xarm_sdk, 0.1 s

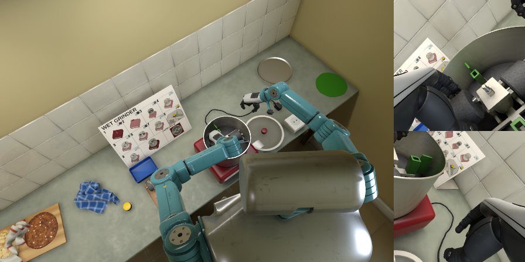R 550 -233 190, 0 0 -100, 71 70 0, 20, tips 15 23 124, 15 71 126, 6 43 75. L 418 -5 209, -1 1 -100, -97 -26 0, 49, tips 15 -13 124, 21 -77 125, 4 -77 126. Base. Camera -6 176 1289, 44 -10 -89, -34 -94 -7
right.set_servo_cartesian([549.8, -233.2, 190.5, 179.9, 0.0, 134.8])
right.set_gripper_position(173)
right.move_thumb(14.8, 22.8, 124.4)
right.move_index(15.5, 71.3, 125.6)
right.move_middle(6.1, 43.4, 74.6)
left.set_servo_cartesian([417.6, -5.4, 208.8, 179.9, 0.8, -75.0])
left.set_gripper_position(437)
left.move_thumb(14.8, -12.7, 124.4)
left.move_index(21.3, -76.7, 125.5)
left.move_middle(3.9, -77.5, 125.7)
base.move(0.0, 0.0, 0.0)

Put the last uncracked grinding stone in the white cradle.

right.set_servo_cartesian([549.8, -232.8, 190.8, 179.9, 0.1, 134.8])
right.set_gripper_position(174)
right.move_thumb(14.9, 22.6, 124.4)
right.move_index(15.4, 71.7, 125.5)
right.move_middle(6.1, 43.2, 74.1)
left.set_servo_cartesian([417.6, -5.3, 202.7, 179.9, 0.9, -75.5])
left.set_gripper_position(307)
left.move_thumb(15.8, -40.8, 118.4)
left.move_index(20.2, -58.8, 121.4)
left.move_middle(4.1, -66.6, 123.2)
base.move(0.0, -0.1, 0.0)
